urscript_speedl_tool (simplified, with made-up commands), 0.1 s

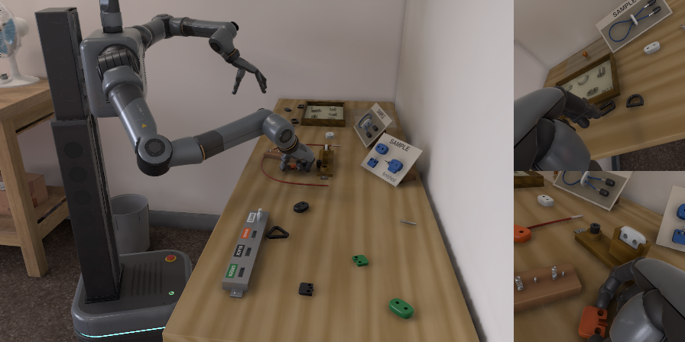R 113 594 1357, -19 91 38, 94 6 33, 17, tips 18 22 107, 26 67 109, 6 44 74, -13 40 66. L -38 443 1807, 0 100 0, -98 0 -18, 96, tips 17 13 122, 29 -106 123, 6 -107 125, -18 -107 121. Base. Camera 592, -1 40 91, 100 2 0

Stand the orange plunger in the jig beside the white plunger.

right: speedl(in_tool([0.000, 0.000, 0.000, 0.00, 0.00, 0.00]), a=5)
right: rq_move(223)
right: set_thumb([0.000, 0.000, 0.000])
right: set_index([0.000, -0.019, 0.002])
right: set_middle([0.000, 0.000, 0.000])
right: set_ring([0.000, 0.000, 0.000])
left: speedl(in_tool([0.000, 0.000, 0.000, 0.00, 0.00, 0.00]), a=5)
left: rq_move(0)
left: set_thumb([0.000, 0.000, 0.000])
left: set_index([0.000, 0.000, 0.000])
left: set_middle([0.000, 0.000, 0.000])
left: set_ring([0.000, 0.000, 0.000])
set_base([0.000, 0.000, 0.00])
